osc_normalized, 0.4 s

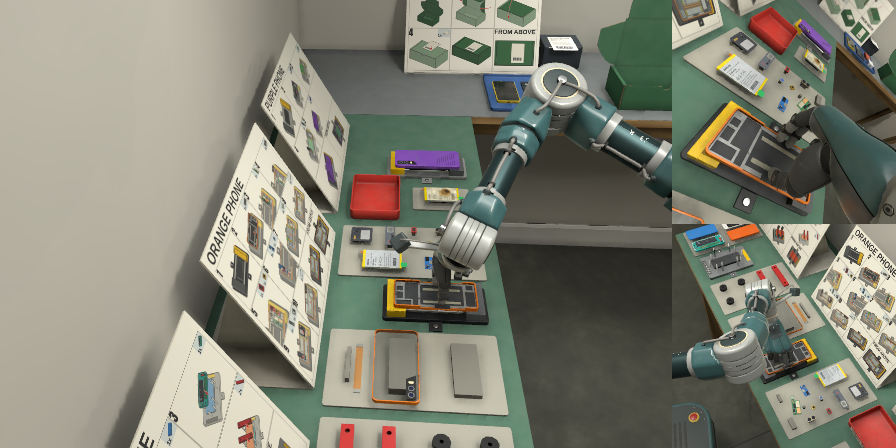R 499 -69 36, 3 0 -100, 24 -97 0, 36, tips 15 23 124, 23 75 126, 6 74 125, -10 40 64, -21 39 58. Base. Camera 378 825 833, 27 -76 -59, -94 -33 -2

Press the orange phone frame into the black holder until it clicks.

[-0.057, -0.011, 0.091, -0.009, 0.002, 0.001, 0.01, 0.001, 0.004, -0.002, -0.001, 0.007, 0.000, 0.000, 0.000, 0.000, 0.000, -0.002, 0.008, -0.001, 0.000, 0.008, 0.000, 0.000, 0.000]
